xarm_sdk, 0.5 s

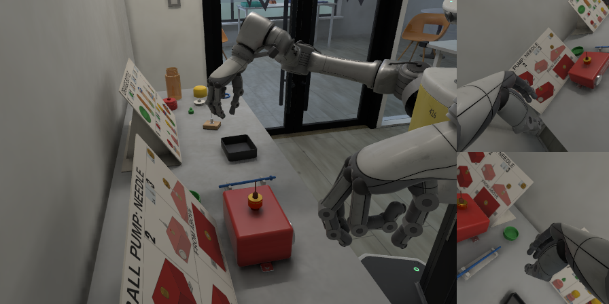R 650 10 204, 0 0 -100, 76 64 1, 19, tips 16 33 134, 25 69 135, 6 69 135, -11 44 71. L 383 546 279, 0 0 -100, -100 0 0, 43, tips 14 -21 134, 25 -80 136, 7 -81 135, -11 -44 71. Base. Camera 490 853 546, 16 -86 -48, -99 -17 -3
right.set_servo_cartesian([650.4, 9.5, 203.7, 179.7, 0.0, 130.1])
right.set_gripper_position(159)
right.move_thumb(15.7, 33.1, 133.8)
right.move_index(25.2, 68.6, 135.5)
right.move_middle(6.5, 69.0, 135.2)
right.move_ring(-10.9, 43.7, 71.1)
left.set_servo_cartesian([382.8, 546.4, 279.4, 179.9, -0.1, -90.0])
left.set_gripper_position(354)
left.move_thumb(13.8, -21.3, 134.1)
left.move_index(25.4, -80.4, 135.6)
left.move_middle(7.1, -80.9, 135.0)
left.move_ring(-11.1, -43.9, 71.4)
base.move(0.0, 0.0, 0.0)

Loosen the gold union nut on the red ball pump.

right.set_servo_cartesian([650.4, 9.7, 203.5, 179.7, 0.0, 130.1])
right.set_gripper_position(179)
right.move_thumb(15.0, 31.6, 134.2)
right.move_index(25.2, 69.5, 135.7)
right.move_middle(6.5, 70.0, 135.5)
right.move_ring(-10.9, 43.7, 71.5)
left.set_servo_cartesian([386.2, 547.1, 272.0, 179.5, -1.3, -93.1])
left.set_gripper_position(355)
left.move_thumb(13.6, -21.3, 134.0)
left.move_index(25.5, -80.6, 135.6)
left.move_middle(7.3, -80.7, 135.3)
left.move_ring(-11.1, -43.9, 71.5)
